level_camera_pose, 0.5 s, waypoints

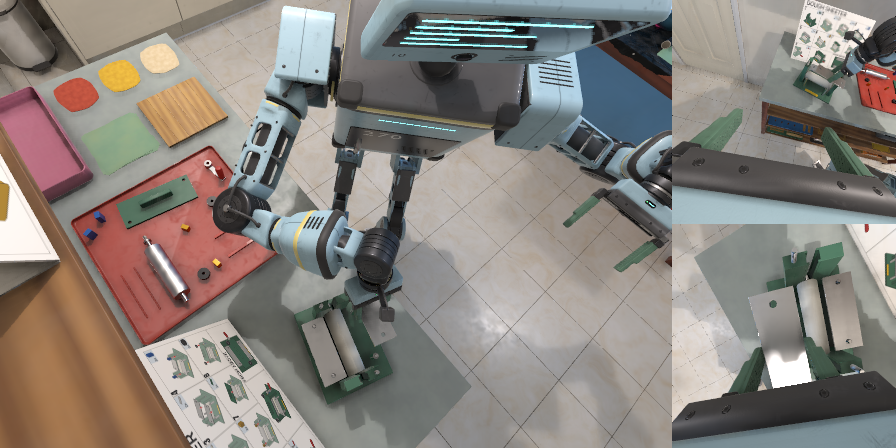R 149 787 144, 10 95 -30, -91 -3 -40, 55. L 565 595 242, -58 62 -52, -68 -1 74, 110. Base. Camera 947, 8 91 40, 100 -9 0
R537697286510595470409497460055 L641649310442562448432499574110 B500500500

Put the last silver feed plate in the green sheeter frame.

R547712281510598481408502461045
